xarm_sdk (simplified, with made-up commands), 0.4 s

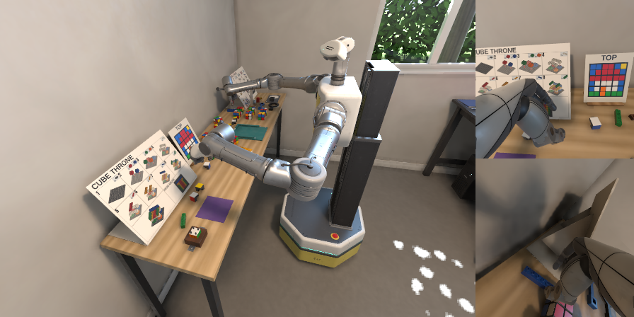R 775 -484 79, -8 -6 -100, 14 -99 4, 23, tips 14 23 134, 17 79 136, 6 47 80, -11 44 71. L 599 431 163, 16 -47 -87, -94 -34 1, 25, tips 14 -22 134, 16 -79 136, 7 -47 80, -11 -43 71. Base. Camera 167 1149 711, 29 -77 -56, -95 -30 -7
right.set_servo_cartesian([775.3, -483.6, 79.2, 177.5, 4.8, 8.1])
right.set_gripper_position(189)
right.move_thumb(14.1, 23.3, 133.9)
right.move_index(16.6, 78.6, 135.7)
right.move_middle(6.4, 46.6, 80.0)
right.move_ring(-10.9, 43.7, 71.5)
left.set_servo_cartesian([599.3, 431.1, 162.9, 179.4, -29.7, -69.8])
left.set_gripper_position(206)
left.move_thumb(13.9, -21.9, 133.9)
left.move_index(16.0, -79.2, 135.6)
left.move_middle(7.1, -47.2, 79.5)
left.move_ring(-10.9, -43.1, 71.0)
base.move(0.0, 0.0, 0.0)

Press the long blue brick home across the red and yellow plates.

right.set_servo_cartesian([781.3, -491.6, 33.8, 177.4, 4.9, 7.6])
right.set_gripper_position(113)
right.move_thumb(15.6, 29.8, 133.9)
right.move_index(16.5, 71.7, 135.3)
right.move_middle(6.2, 46.8, 80.0)
right.move_ring(-10.9, 43.6, 71.1)
left.set_servo_cartesian([599.4, 430.9, 162.9, 179.4, -29.6, -69.8])
left.move_thumb(13.8, -21.3, 133.8)
left.move_index(15.9, -78.9, 135.6)
left.move_middle(7.0, -47.5, 79.3)
left.move_ring(-10.9, -43.1, 71.1)
base.move(-0.1, 0.2, 0.0)
